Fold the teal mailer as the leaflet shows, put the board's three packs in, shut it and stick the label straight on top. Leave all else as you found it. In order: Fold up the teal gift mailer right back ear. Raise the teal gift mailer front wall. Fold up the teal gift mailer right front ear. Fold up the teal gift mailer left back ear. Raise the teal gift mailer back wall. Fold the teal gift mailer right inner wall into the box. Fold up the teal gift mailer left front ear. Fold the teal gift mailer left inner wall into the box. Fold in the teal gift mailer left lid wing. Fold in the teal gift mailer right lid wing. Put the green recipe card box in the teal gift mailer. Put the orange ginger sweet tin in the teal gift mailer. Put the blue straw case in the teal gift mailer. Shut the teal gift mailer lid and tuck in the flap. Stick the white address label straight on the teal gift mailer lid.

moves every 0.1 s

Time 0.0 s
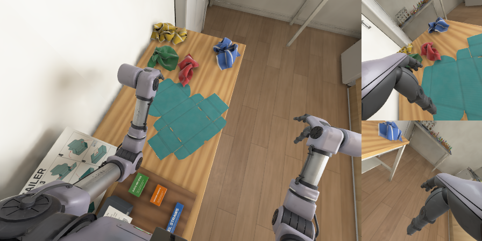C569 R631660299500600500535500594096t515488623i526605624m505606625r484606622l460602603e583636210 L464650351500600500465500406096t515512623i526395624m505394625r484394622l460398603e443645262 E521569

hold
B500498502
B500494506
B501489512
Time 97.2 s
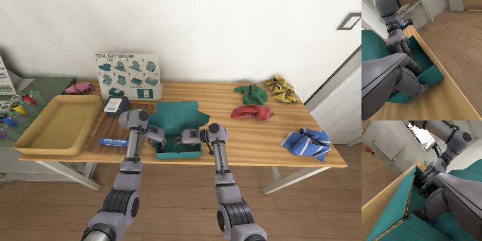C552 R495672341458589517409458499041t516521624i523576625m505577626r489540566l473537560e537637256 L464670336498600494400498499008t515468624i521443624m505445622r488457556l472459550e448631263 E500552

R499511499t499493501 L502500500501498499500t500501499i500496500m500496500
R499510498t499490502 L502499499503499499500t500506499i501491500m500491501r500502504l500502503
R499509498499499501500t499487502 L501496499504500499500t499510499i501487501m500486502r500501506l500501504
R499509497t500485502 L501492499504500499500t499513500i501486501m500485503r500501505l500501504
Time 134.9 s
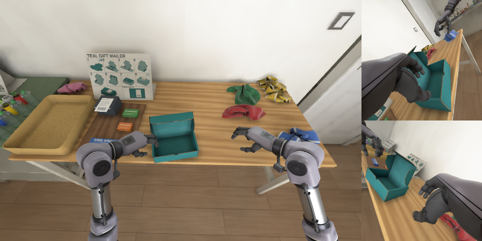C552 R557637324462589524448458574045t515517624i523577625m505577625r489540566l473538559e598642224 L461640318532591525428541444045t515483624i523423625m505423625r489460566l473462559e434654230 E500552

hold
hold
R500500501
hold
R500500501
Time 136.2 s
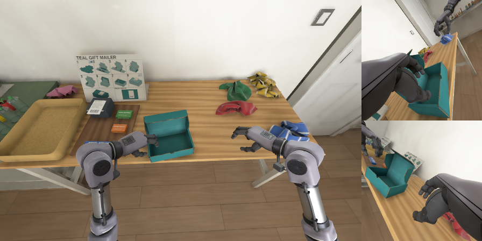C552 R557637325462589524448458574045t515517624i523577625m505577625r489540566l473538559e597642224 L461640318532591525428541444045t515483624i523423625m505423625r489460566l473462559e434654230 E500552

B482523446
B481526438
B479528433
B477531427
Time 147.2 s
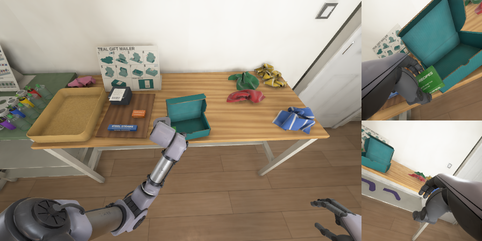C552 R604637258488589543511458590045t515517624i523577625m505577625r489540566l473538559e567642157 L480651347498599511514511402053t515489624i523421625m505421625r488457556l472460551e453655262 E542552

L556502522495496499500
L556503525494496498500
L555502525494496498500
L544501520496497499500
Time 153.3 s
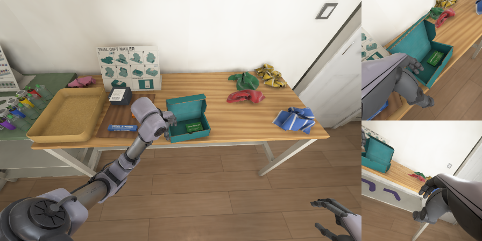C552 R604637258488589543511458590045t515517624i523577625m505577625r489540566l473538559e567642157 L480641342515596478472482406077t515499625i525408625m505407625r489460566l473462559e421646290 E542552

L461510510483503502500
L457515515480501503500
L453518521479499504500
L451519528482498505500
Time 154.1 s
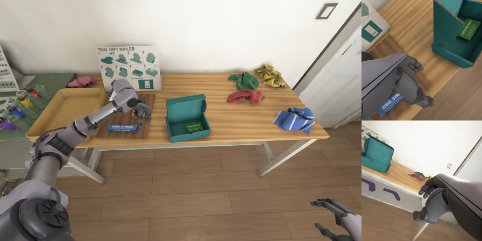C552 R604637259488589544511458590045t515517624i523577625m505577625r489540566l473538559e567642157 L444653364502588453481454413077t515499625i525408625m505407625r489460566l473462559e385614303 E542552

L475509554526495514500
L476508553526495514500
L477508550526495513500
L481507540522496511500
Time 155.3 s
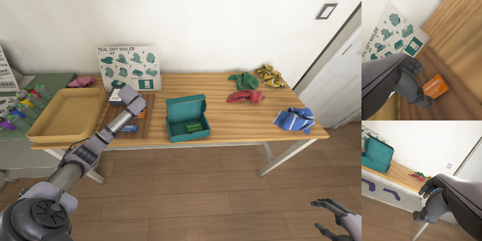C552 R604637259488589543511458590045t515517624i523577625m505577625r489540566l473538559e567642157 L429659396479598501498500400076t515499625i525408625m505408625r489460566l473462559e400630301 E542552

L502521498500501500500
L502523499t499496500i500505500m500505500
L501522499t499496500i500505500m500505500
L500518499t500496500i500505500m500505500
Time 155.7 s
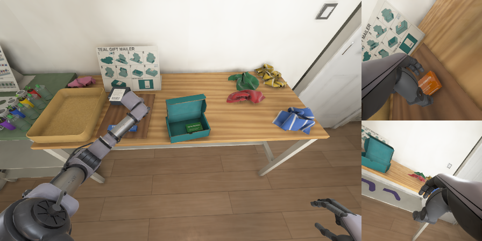C552 R604637259488589543511458590045t515517624i523577625m505577625r489540566l473538559e567642157 L430668396479598501497500400065t515495625i524414625m505414625r489460566l473462559e402633298 E542552

L499513500t500496500i500505500m500505500
L500509500t500496500i500505500m500505500
L500505500t500496500i500505500m500505500
Lt500496500i500505500m500505500
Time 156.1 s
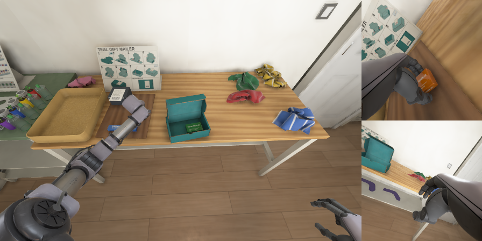C552 R604637259488589543511458590045t515517624i523577625m505577625r489540566l473538559e567642157 L429672396479598501497500400056t515490625i524420625m505419626r489460566l473462559e403635297 E542552

Lt500496500i500505500m500505500
Lt500496500i500505500m500505500
Lt500496500i500505500m500505500
Lt500498500i500501500m500501500
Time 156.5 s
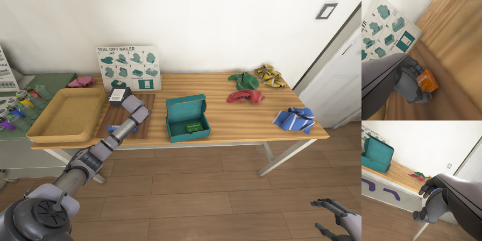C552 R604637259488589543511458590045t515517624i523577625m505577625r489540566l473538559e567642157 L429673396479598501497500400047t515488625i523425626m505425626r489460566l473462559e403635297 E542552

Lt501492499i500502499m500503498r500500499l500500499
Lt501486498i500505499m500505498r500500497l500500497
Lt501484498i500506499m500507498
L500498500i499508499m500508498r500500497
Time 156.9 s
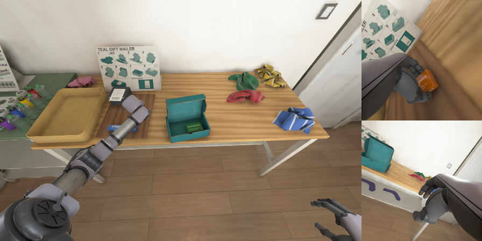C552 R604637259488589543511458590045t515517624i523577625m505577625r489540566l473538559e567642157 L429673396479598501497500400045t515485624i523425625m505425625r489460563l473462556e403635297 E542552

L500495500i499509499m500509498r500500497l500500498
L500491500l500500498
L501484499t501485498m500508498r500500497l500500498
L504477496i499507499r500499497l500499498
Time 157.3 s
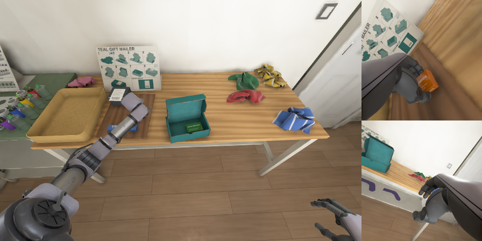C552 R604637259488589543511458590045t515517624i523577625m505577625r489540566l473538559e567642157 L430667395479598501497500400045t515486624i523426625m505426625r489460560l473462554e402633298 E542552

L516475486499499500500
L528476474498497500500
L537477466497496500500r500499498l500499498
L540476462497496500500
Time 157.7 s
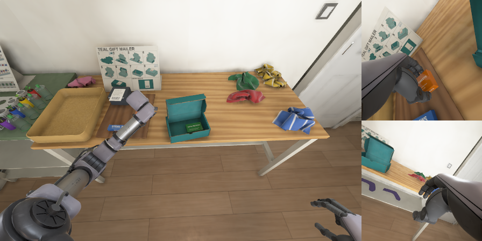C552 R604637259488589543511458590045t515517624i523577625m505577625r489540566l473538559e567642157 L442657383479598498501498400045t515486624i523426625m505426625r488459557l473461552e406636297 E542552

L540478461498496500500
L540481459499496500500t500485498r500499499l500499499
L538488455501496499500
L536495450504496498500
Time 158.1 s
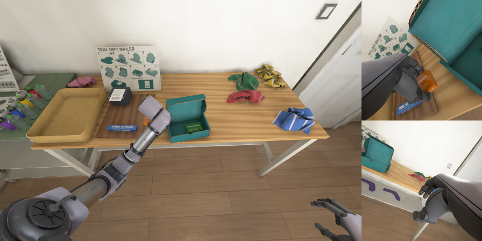C552 R604637259488589543511458590045t515517624i523577625m505577625r489540566l473538559e567642157 L459650365481598498507500400045t515486624i523426625m505426625r488457556l472460551e426646290 E542552

L534500448506496498500
L535500449506495498500
L537501458505495498500
L538502473503495499500
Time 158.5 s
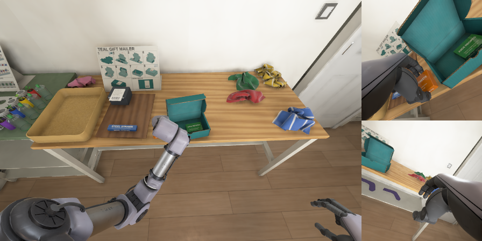C552 R604637259488589543511458590045t515517624i523577625m505577625r489540566l473538559e567642157 L475650345484599506514508401045t514486624i523426625m505426625r488457556l472460551e451655267 E542552

L541504501498495502500
L542505526494495503500
L535504533493495503500
L525503524495496502500
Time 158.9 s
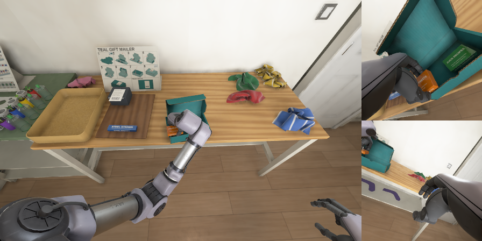C552 R604637259488589544511458590045t515517624i523577625m505577625r489540566l473538559e567642157 L490652354480598497522501402045t514486624i523426625m505426625r488457556l472460551e468647271 E542552

L513503512497498500500
hold
hold
L500499500t502485498
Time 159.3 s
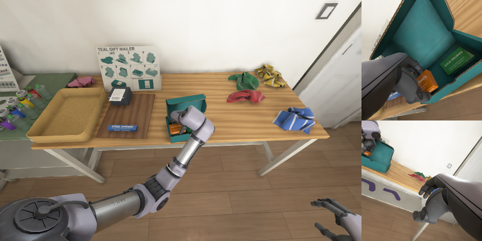C552 R604637259488589543511458590045t515517624i523577625m505577625r489540566l473538559e567642157 L492652356480598495522500403045t514486624i523426625m505426625r488457556l472460551e470645275 E542552

L501500501
L501503507
L502507513
L503514517
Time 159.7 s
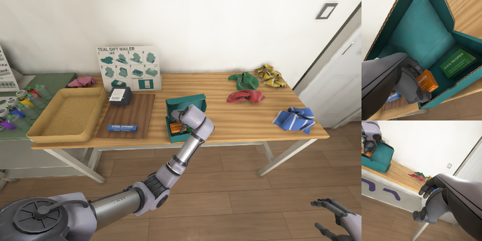C552 R604637259488589543511458590045t515517624i523577625m505577625r489540566l473538559e567642157 L493654359480598495522500403045t515486624i523426625m505426625r488457556l472460551e470644277 E542552

L502520516500501500500
L501525512
L501527508
L500526505
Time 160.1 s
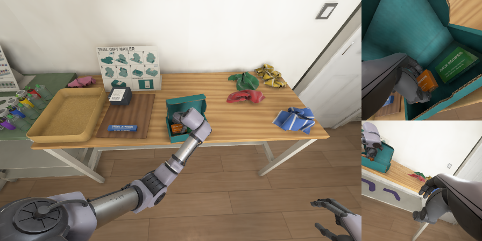C552 R604637259488589543511458590045t515517624i523577625m505577625r489540566l473538559e567642157 L494666365480598495522499402045t515486624i523426625m505426625r488457556l472460551e467644279 E542552

L500523503
L500519502
L500513501501500500500
L500509500
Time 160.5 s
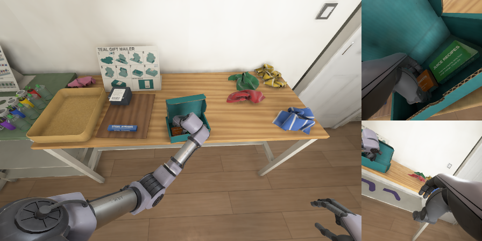C552 R604637259488589543511458590045t515517624i523577625m505577625r489540566l473538559e567642157 L494673365480598496522500402045t515486624i523426625m505426625r488457556l472460551e465646278 E542552

L500505500
L500502500
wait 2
Lt500492499i500504499m500504499
Lt500501500i500501500m500501500
Li500499500m500499500
hold
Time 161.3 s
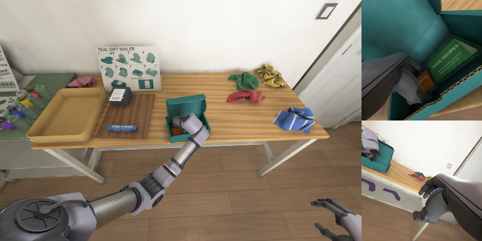C552 R604637259488589543511458590045t515517624i523577625m505577625r489540566l473538559e567642157 L494674365480598496522500402047t515488624i523425625m505425625r488457556l472460551e465646277 E542552

Lt501500500i500498500m500498500
Lt500501500
Lt500504500i500495500m500495500
Lt500505500i501492500m500493500r500502505l500501504
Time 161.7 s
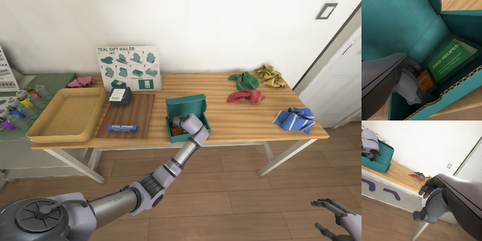C552 R604637259488589543511458590045t515517624i523577625m505577625r489540566l473538559e567642157 L494674365480598496522500402054t515490624i523421625m505421625r488457556l472460551e465646277 E542552

Lt500503500r500501505
Lt500499500r500500506l500501504
Li500499500r500501506l500501504
Lm500499500l500501504
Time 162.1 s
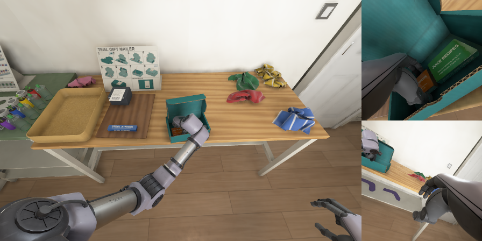C552 R604637259488589543511458590045t515517624i523577625m505577625r489540566l473538559e567642157 L494674365480598496522500402059t515491624i524416625m505417625r489459564l473462557e465646277 E542552

Lr500501503l500501504
L500499500
L500498500r500500501
L501495500
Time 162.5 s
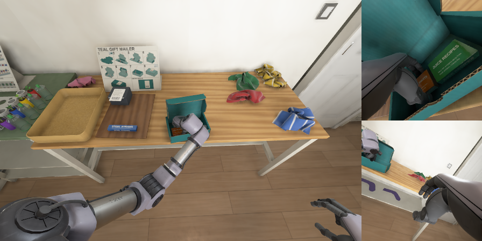C552 R604637259488589543511458590045t515517624i523577625m505577625r489540566l473538559e567642157 L494673365480598496522500402059t515490624i524416625m505416625r489460566l473462560e465646277 E542552

L501488499
L500477498
L498468494
L496461488
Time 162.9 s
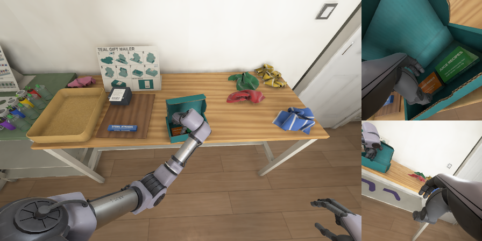C552 R604637259488589543511458590045t515517624i523577625m505577625r489540566l473538559e567642157 L493662363480598496521500402059t515490624i524416625m505416625r489460566l473462560e467645278 E542552

L490460477500501500500
L483466464500502499500
L473474460499502498500
L462482468499503498500
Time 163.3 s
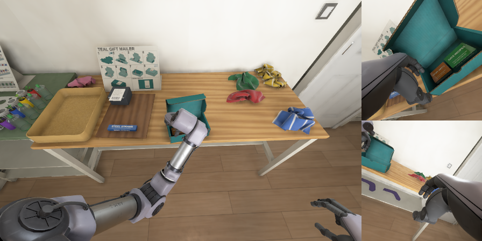C552 R604637258488589543511458590045t515517624i523577625m505577625r489540566l473538559e567642157 L485648349483598497519500402059t515490624i524416625m505416625r489460566l473462560e466648271 E542552

L453490485500505496500
L445497500500506495500
L445503516500507496500
L451508532500507496500
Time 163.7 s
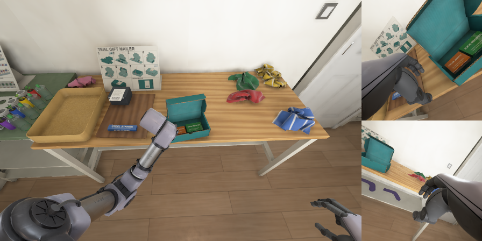C552 R604637258488589543511458590045t515517624i523577625m505577625r489540566l473538559e567642157 L465648349488599499510500401059t515490624i524416625m505416625r489460566l473462560e437653277 E542552

L457511542500506495500
L459513545500505495500
L461514545500505495500
L463516548501505494500
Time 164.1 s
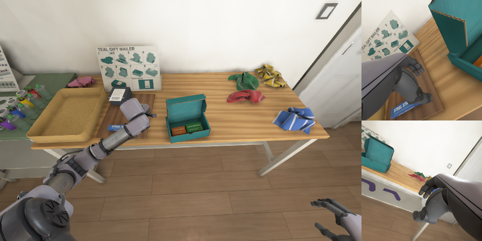C552 R604637259488589544511458590045t515517624i523577625m505577625r489540566l473538559e567642157 L445654371495600499500499400059t515490624i524416625m505416625r489460566l473462560e392633292 E542552

L469515544501505494500
L476512534501503496500
L485508521501502498500
L494504509
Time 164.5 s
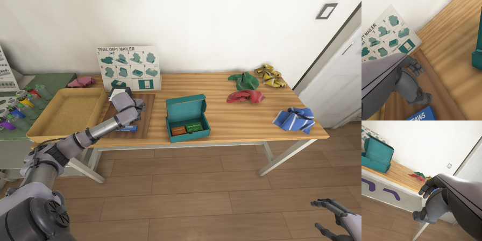C552 R604637259488589543511458590045t515517624i523577625m505577625r489540566l473538559e567642157 L436658383499600499496499400059t515490624i524416625m505416625r489460566l473462560e381618296 E542552

L498501503
hold
hold
B496501501
B485505502
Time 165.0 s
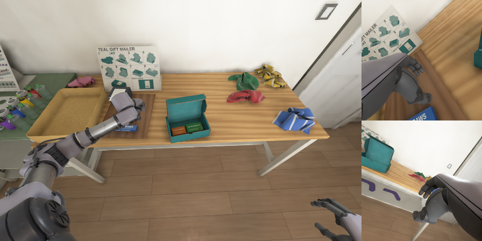C552 R604637259488589544511458590045t515517624i523577625m505577625r489540566l473538559e567642157 L436658383500600500496500400059t515490624i524416625m505416625r489460566l473462560e380618296 E542552

B470511503
B459516505
B453518506
B457516505
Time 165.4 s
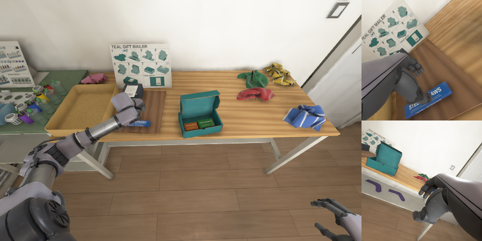C552 R604637258488589543511458590045t515517624i523577625m505577625r489540566l473538559e569642158 L436658383499600500496500400059t515490624i524416625m505416625r489460566l473462560e383618298 E542552

B467512504
B481507502
hold
hold
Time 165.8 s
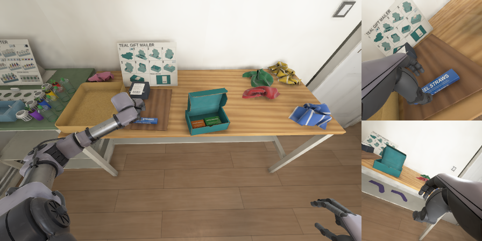C552 R604637259488589544511458590045t515517624i523577625m505577625r489540566l473538559e567642157 L436658383500600500496500400059t515490624i524416625m505416625r489460566l473462560e380618296 E542552

hold
hold
hold
hold
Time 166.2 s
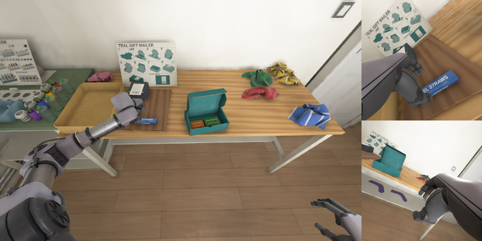C552 R604637259488589543511458590045t515517624i523577625m505577625r489540566l473538559e567642157 L436658383500600500496500400059t515490624i524416625m505416625r489460566l473462560e380618296 E542552

L500507499t500498500i500502500m500502500
L499514498t500495500i500505500m500505500
L498521497m500505500
L498523498500501499500t500496500i500505500m500505500
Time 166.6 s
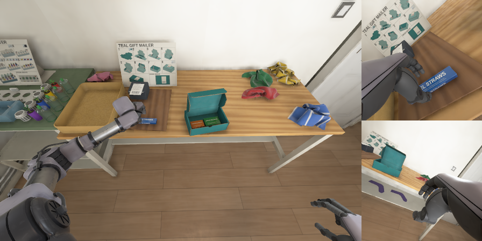C552 R604637259488589543511458590045t515517624i523577625m505577625r489540566l473538559e567642157 L435665382500600500495500400051t515486624i523420625m505420625r489460566l473462560e382622294 E542552

L499522499t500496500i500505500m500505500
L500518500t500496500i500505500m500505500
L501513500t500496500i500505500m500505500
L500509500t500496500i500505500m500505500
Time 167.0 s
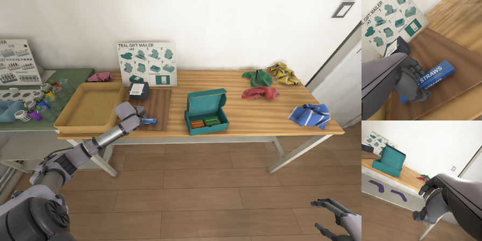C552 R604637259488589543511458590045t515517624i523577625m505577625r489540566l473538559e567642157 L435672382500600500495500400041t515482624i523425625m505426625r489460566l473462560e385627291 E542552

L499505500t500496500i499505500m500505500
Lt500496500i499505500m500505500
Lt500496500i499505500m500505500
Lt500495500i499506500m500505500
